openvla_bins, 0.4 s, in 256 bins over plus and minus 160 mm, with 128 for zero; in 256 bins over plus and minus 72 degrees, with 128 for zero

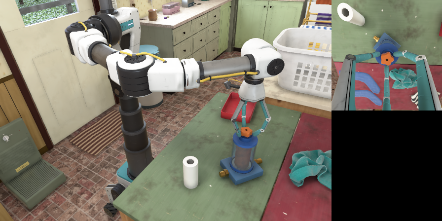R 291 74 860, 7 83 56, 89 -31 35, 47, tips 0 -30 200, 26 15 199, -26 15 199. Camera 771, -7 -83 -56

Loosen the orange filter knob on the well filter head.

128 127 128 128 125 126 54 128 133 129 125 125 128 131 126 129
